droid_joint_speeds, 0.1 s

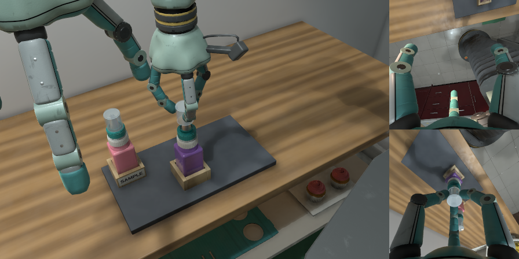R joints 93 20 -83 92 -128 120 123, 508 -58 193, -1 1 -100, 1 100 1, 24, tips 0 -19 146, 17 10 146, -18 10 146. L joints 122 37 -88 105 -106 129 -64, 415 166 377, 0 0 -100, 0 -100 0, 142, tips 0 82 147, 71 -41 147, -71 -41 147. Torso joints 391. Base. Camera 165 262 562, 53 -52 -67, -74 -67 -5

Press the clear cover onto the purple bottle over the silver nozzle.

[-0.06, 0.01, -0.01, 0.02, -0.03, -0.05, 0.03, 0.94, 0.000, 0.000, 0.000, 0.000, 0.000, 0.000, 0.000, 0.000, 0.000, 0.00, 0.00, 0.00, 0.00, 0.00, 0.00, 0.00, 0.00, 0.000, 0.000, 0.000, 0.000, 0.000, 0.000, 0.000, 0.000, 0.000, 0.000, 0.000, 0.000, 0.00]
